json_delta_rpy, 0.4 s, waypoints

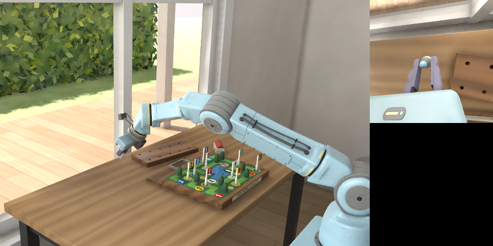R 848 58 836, 57 7 -82, 12 -99 0, 20. Base. Camera -131 1047 1407, 56 -77 -31, -80 -60 5

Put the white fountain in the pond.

{"arm": {"position": {"x": -103.6, "y": -45.0, "z": 28.7}, "rotation": {"roll": 0.2, "pitch": 0.2, "yaw": 26.1}, "grip": 0.00}, "base": {"forward": -0.1, "left": 0.0, "turn_left": 0.0}}
